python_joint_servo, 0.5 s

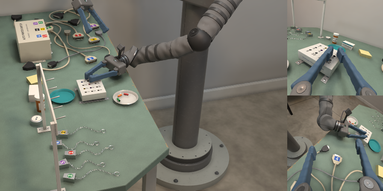R joints 26 72 -34 113 134 -68 110, 453 -241 147, 14 77 -62, 92 13 38, 124. L joints 60 3 -110 74 -6 -91 -33, 662 -93 58, 99 -14 -1, -14 -99 6, 12. Camera 1866 1102 1128, -66 -50 -57, -62 79 3
right.servo_j([0.458, 1.261, -0.600, 1.976, 2.336, -1.185, 1.920])
right.gripper.move(0.124)
left.servo_j([1.039, 0.044, -1.915, 1.285, -0.102, -1.581, -0.578])
left.gripper.move(0.012)

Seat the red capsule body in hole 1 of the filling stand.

left.servo_j([1.120, 0.096, -1.900, 1.422, 0.072, -1.534, -0.768])
